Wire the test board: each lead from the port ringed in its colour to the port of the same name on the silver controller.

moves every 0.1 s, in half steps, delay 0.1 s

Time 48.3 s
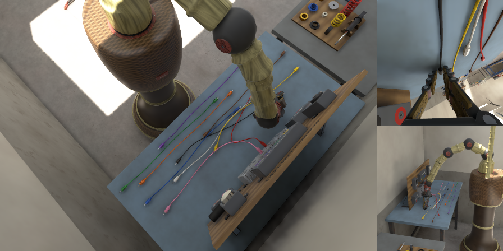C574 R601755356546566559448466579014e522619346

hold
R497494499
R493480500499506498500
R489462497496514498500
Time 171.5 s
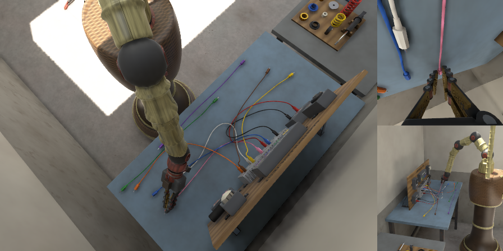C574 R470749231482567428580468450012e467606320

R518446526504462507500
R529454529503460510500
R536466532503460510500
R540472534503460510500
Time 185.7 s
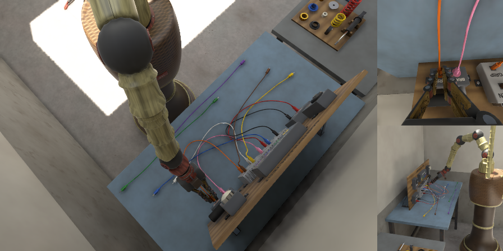C574 R514739240552570451570498572012e463596320

hold
hold
R502496499488500488500
R502496499478500476500
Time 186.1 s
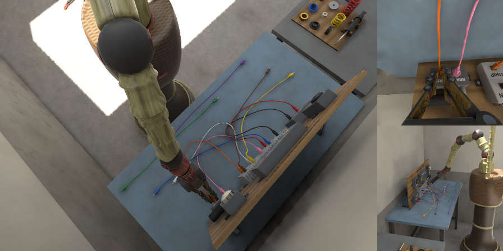C574 R514739240553568450570498572012e463597320

R502496499471502468500
R504490495475500473500
R510486489483500484500
R516484483493500492500e504520500
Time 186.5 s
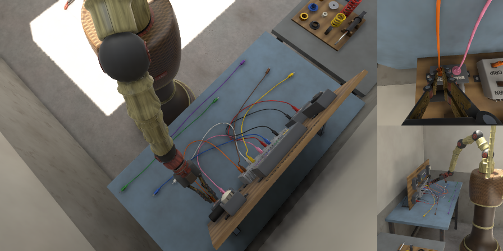C574 R514739241563550440570497572012e459607320

R517484482e507510500
R517492485
hold
R513496487
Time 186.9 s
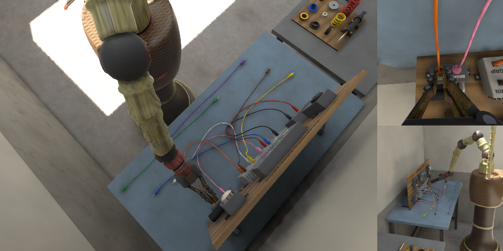C574 R515739240563549440570497571012e460608321

R510496489
R506498494
R502498499
R498500501
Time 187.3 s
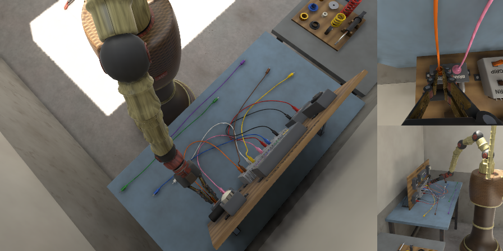C574 R514739240564548440570497571012e459608321

R499500503
R499500503
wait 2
R499500503500500500512
hold
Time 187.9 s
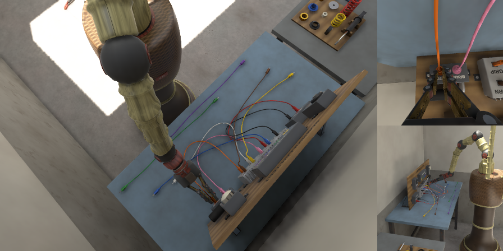C574 R514739240564547440570497571012e459609321

hold
hold
hold
hold
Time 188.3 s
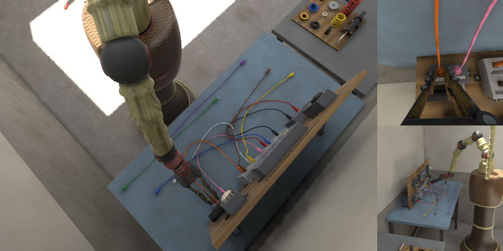C574 R514740240564547440570497571024e459609321

R487490513
R469482530
R451472551500496500500
R442462570502488499500
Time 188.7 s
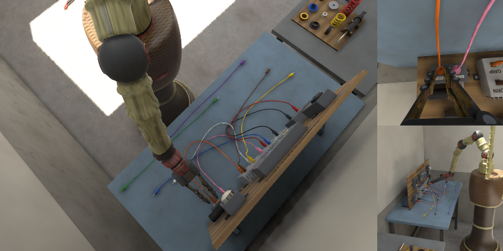C574 R510738243564548440570497571024e456605322

R444454578503478498500
R459448583505468497500
R478452583507462496500
R493458589508460498500
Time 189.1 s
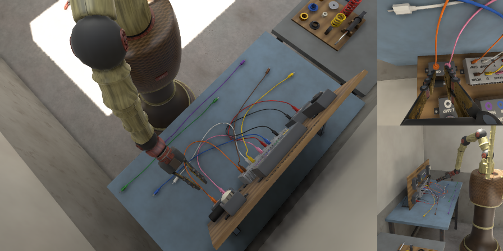C574 R500729259573548452558494582024e445594324

R506470595511458498500
R514478597509458499500
R518490599510458501500
R521496600510458501500
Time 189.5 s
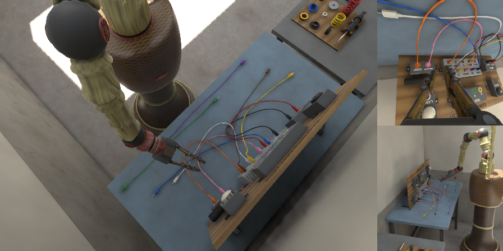C574 R501724277583550476534489593024e441588324

R521500597511456503500
R522506599509456504500
R523508596508458505500
R524510598509458506500
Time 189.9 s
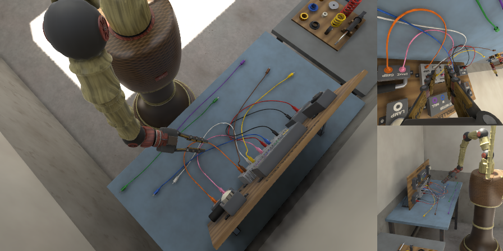C574 R505725296585553503507483598024e444587323

R524510593510458508500
R524512593508458509500
R524512593506460510500
R524512593505460509500
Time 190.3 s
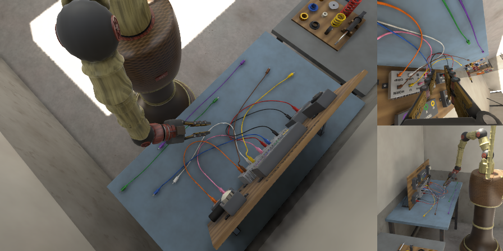C574 R509727314577557529481478596024e452586322

R522512594506460510500
R524512593505460511500
R523516589503460512500
R525524588502460511500
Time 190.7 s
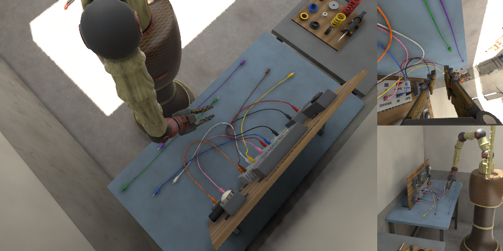C574 R514730332562561550458472586024e464587324

R525536580500460512500
R528546570500462512500
R525556553500466512500
R522562536499474510500
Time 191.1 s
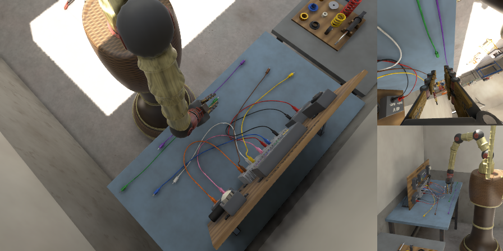C574 R520739347541565564438468572024e480593326

R513550518499484505500
R503524510
R498502501
hold
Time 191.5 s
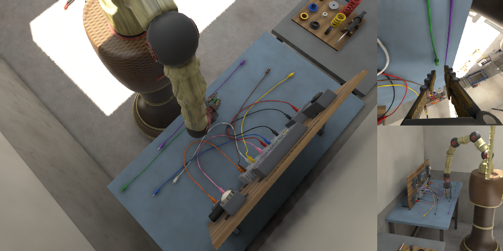C574 R522748351532566568433465565024e485599326

hold
hold
hold
R497512499
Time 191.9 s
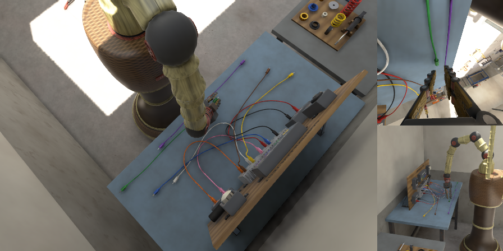C574 R522747351532566568433466566024e485599326

R496526500
R494532501
R497526499
R498518501
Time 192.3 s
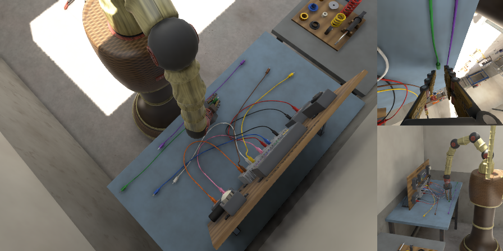C574 R522753351532566568433465565024e486605325

R498512501499498498476
R498508501
R496506500500500500500
hold
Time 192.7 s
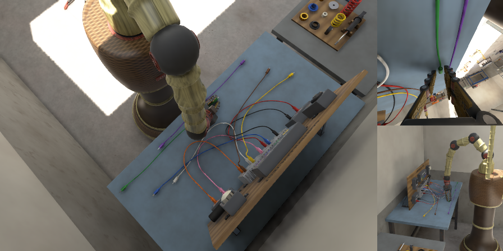C574 R522755351532566568432466565022e486607324

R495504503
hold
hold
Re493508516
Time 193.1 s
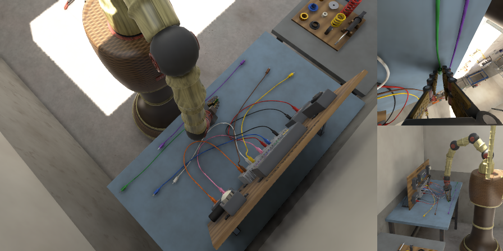C574 R522755351532566568432465565013e486607324

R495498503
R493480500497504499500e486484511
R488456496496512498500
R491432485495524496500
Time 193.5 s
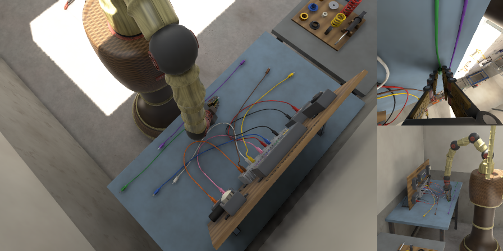C574 R522754350533566567434466567012e483603326

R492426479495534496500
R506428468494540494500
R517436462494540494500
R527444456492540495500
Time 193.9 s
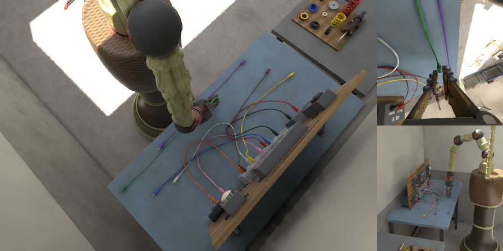C574 R522740345550568554451471582013e475589330

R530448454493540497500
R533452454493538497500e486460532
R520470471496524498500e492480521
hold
